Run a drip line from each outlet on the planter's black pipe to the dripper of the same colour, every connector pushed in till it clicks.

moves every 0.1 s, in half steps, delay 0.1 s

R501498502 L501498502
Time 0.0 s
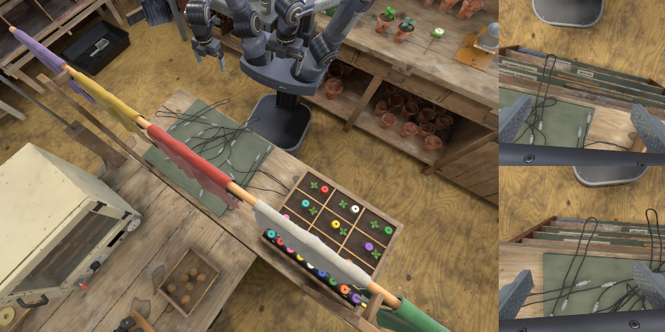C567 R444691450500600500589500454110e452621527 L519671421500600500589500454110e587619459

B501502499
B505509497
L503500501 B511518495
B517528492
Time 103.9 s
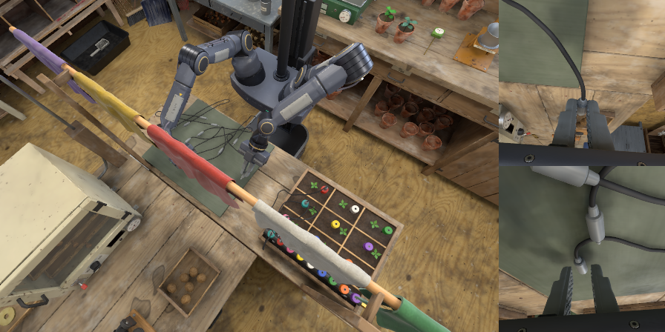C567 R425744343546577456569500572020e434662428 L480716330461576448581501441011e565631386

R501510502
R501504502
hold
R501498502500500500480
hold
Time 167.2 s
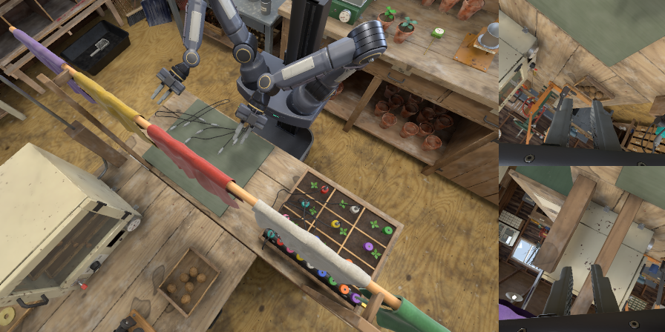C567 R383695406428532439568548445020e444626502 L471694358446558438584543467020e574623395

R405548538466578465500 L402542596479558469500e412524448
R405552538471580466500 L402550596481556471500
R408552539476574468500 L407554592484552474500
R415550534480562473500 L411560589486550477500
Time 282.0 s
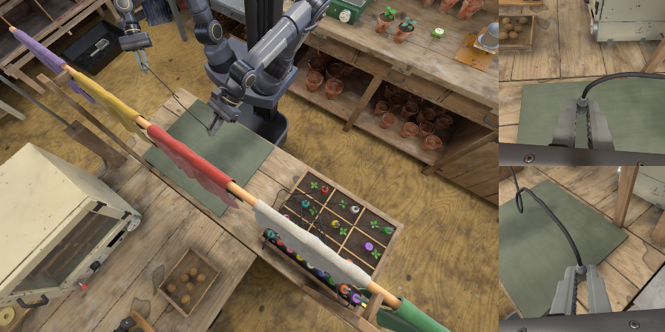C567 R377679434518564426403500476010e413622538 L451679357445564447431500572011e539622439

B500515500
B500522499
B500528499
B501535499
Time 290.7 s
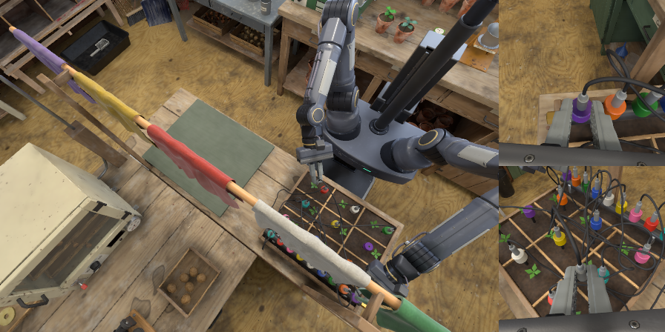C567 R548693311516565425402500479011e558621421 L576714223445565447431500573020e661633299

R578498421 L541406532489498506500
R588494412500498500500 L550398529487496507500
R589494409 L560398525486494507500
R587496410 L578424521487492507500
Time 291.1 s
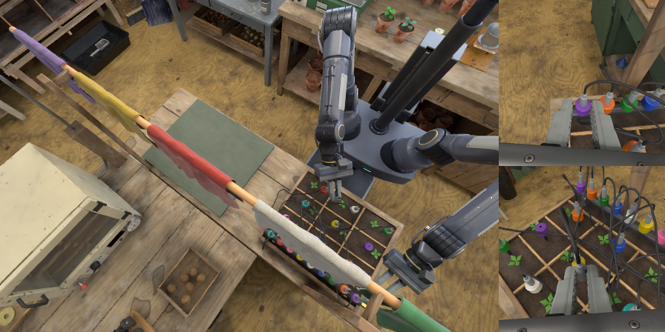C567 R561693295516565426402500478011e556621409 L584697229443558442430503572020e670627309

R587500410498498501500 L598458520494486502500
R587510410 L607482520497484499500
R582524414 L597490521499484498500
R571540424 L572490519499488498500
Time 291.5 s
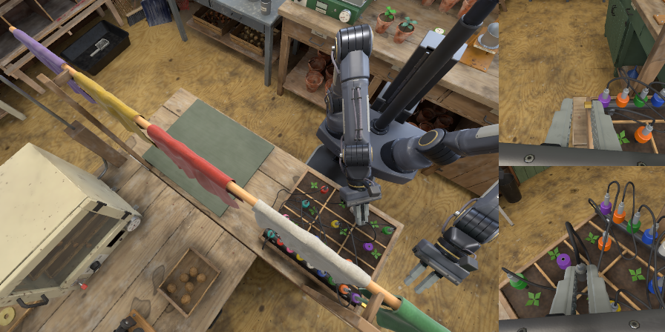C567 R582695273517565426403500477011e568622384 L606686233448553433423506564020e685622328

R551556442497500499500 L543490513497494499500
R529554462 L517492507498498501500
R512540481
R503518497
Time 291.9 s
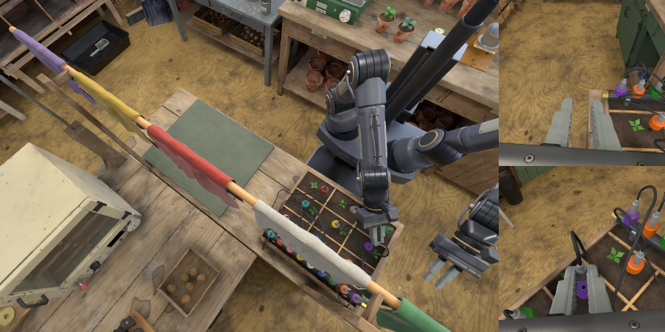C567 R592705262518565426403500477011e572626372 L614685235451553431421506561020e687622332

R499506503 L499496504
hold
R499498503
hold
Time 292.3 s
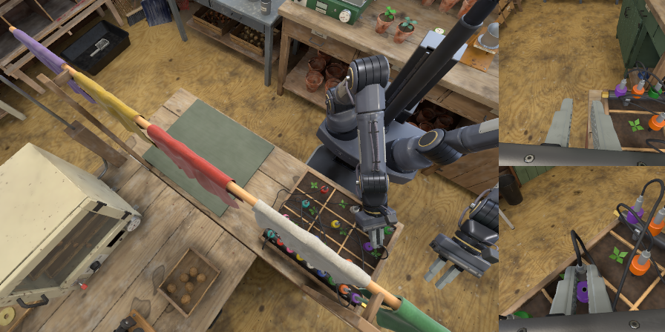C567 R592707261518564425403500477011e572627370 L614685235451553431421506560020e687622332

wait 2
R497498503
L499496504
R498498505
hold
L499498503
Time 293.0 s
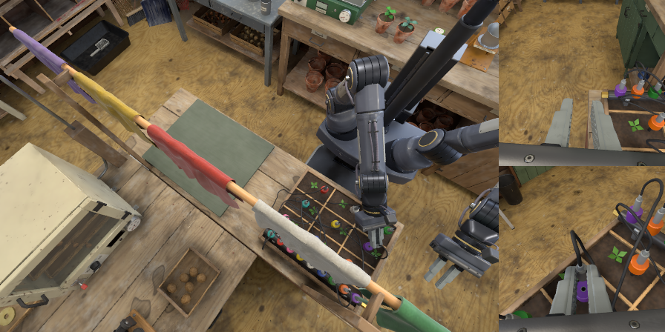C567 R592707261518564426403500477011e571627370 L614684235451553431421506560020e687622332

R501502502
R501518502504500501500
R501534504507500502500
R501536504
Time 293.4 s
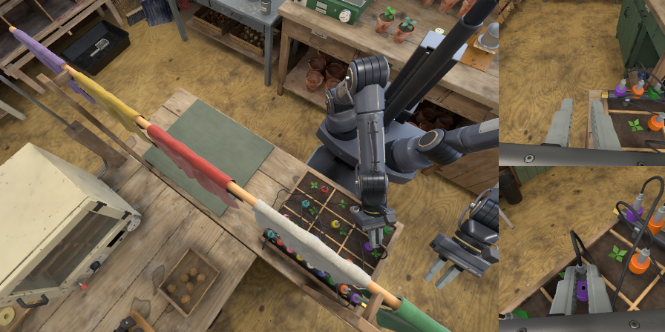C567 R592709261518565426403500477011e572627369 L614684235451553431421506560020e687622332

R501532504503500501500
R499526504502500499500
R501524504
R499522503
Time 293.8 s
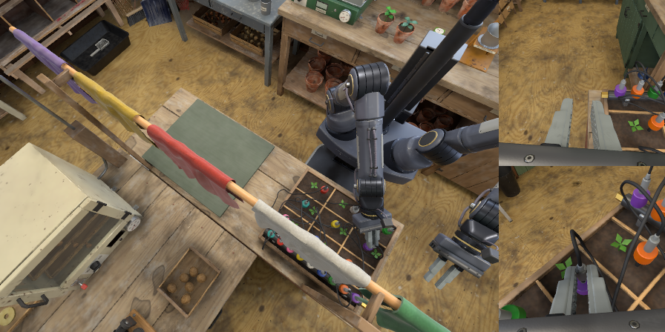C567 R592717262517567428403500477011e571630365 L614684235451553431421506560020e687622332

R499526504
R499532504
R499534503
R499532503
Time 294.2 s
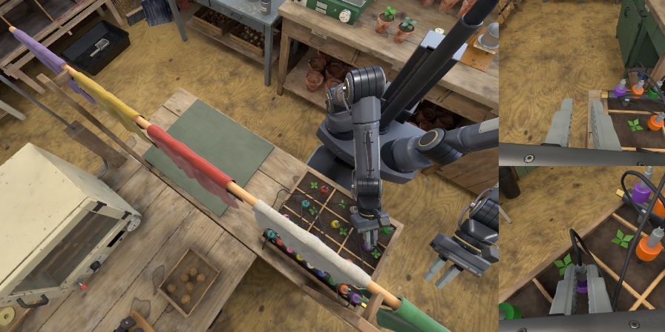C567 R592719262517565426403500477011e568631364 L614684236451553431421506561020e687621332

R499530503
R499518503
R501506502
R501504502
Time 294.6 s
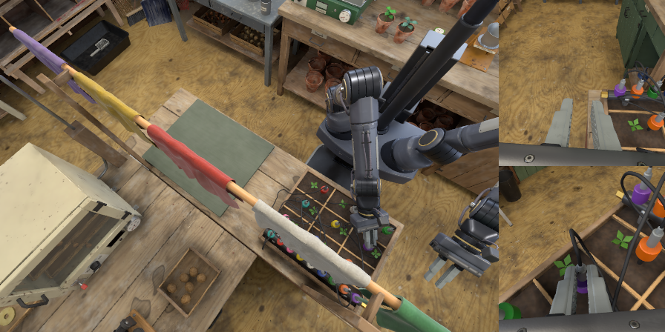C567 R592719262518565426403500477011e569631364 L614685235451553431421506560020e687622332

hold
hold
R499498503500500500500
hold
hold
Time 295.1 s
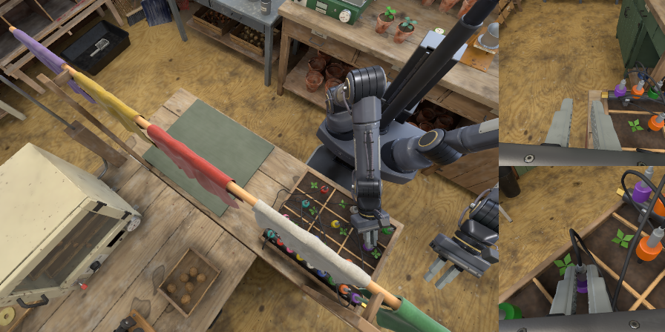C567 R592719262518567428403500477011e570630364 L614684235451553431421506560020e687622332

hold
R501498502500500500510
R501498502500500500509
hold
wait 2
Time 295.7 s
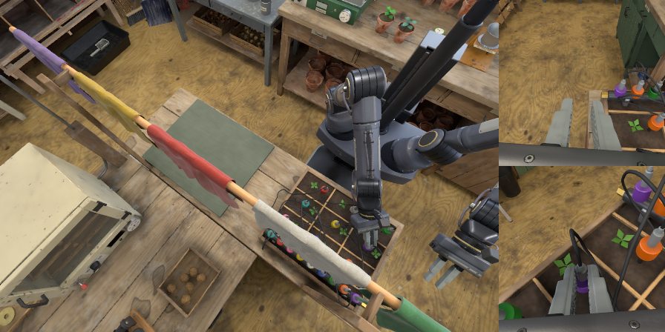C567 R592719262518567428403500477019e570630364 L614684235451553431421506561020e687622332

hold
R498496507
R496492514
R493476524498500501500
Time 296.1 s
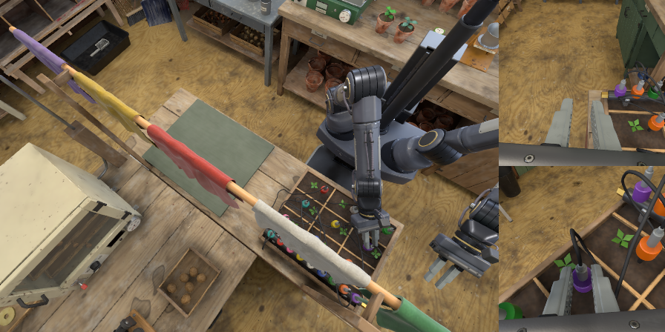C567 R592718263518567428403500477020e570630365 L614684235451553431421506560020e687622332

R490444538493500498500
R489410548488502496500
R488380549479502495500
R486376543477502495500
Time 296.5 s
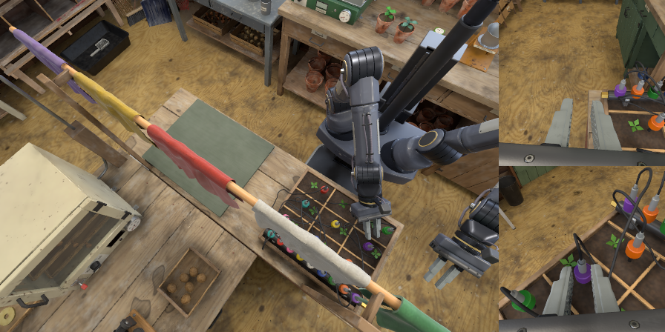C567 R590705270518562424403501478020e568625375 L614684235451553431421506561020e687622332

R479396537480502497500
R481426530487502498500
R486452520491502499500
R494474513495502498500
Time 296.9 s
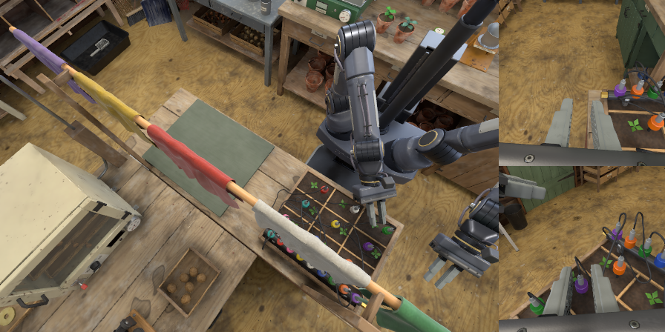C567 R586684277518550416402500479020e565620396 L614684235451553431421506561020e687622332

hold
R499496504
hold
hold
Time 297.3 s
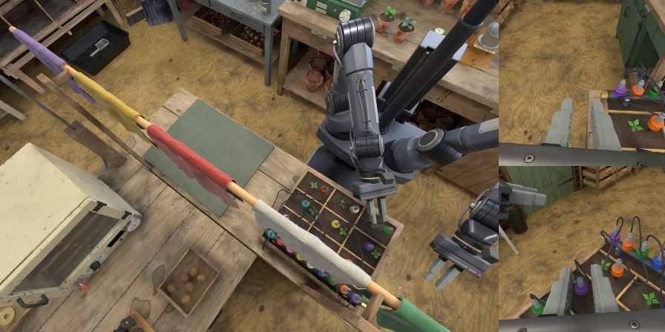C567 R586683278518549415402500480020e564619397 L614684235451553431421506560020e687622332

hold
hold
hold
R501500502
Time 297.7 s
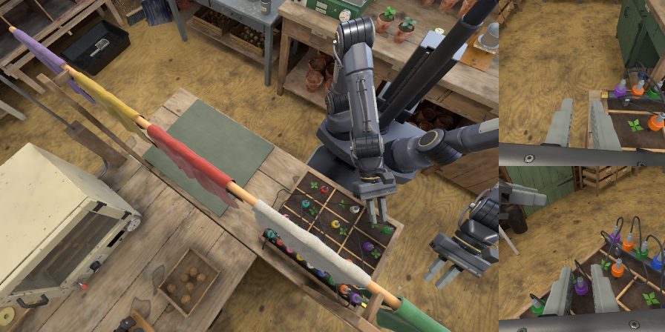C567 R586683278518549415402500480020e564619397 L614684235451553431421506560020e687622332

hold
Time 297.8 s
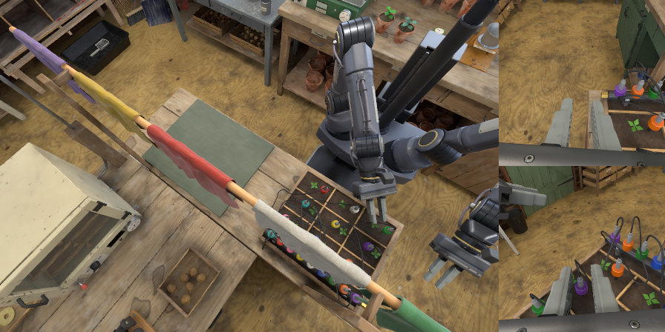C567 R586683278518549415402500480020e564619397 L614684235451553431421506560020e687622332

R501498502
hold
hold
hold
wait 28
done
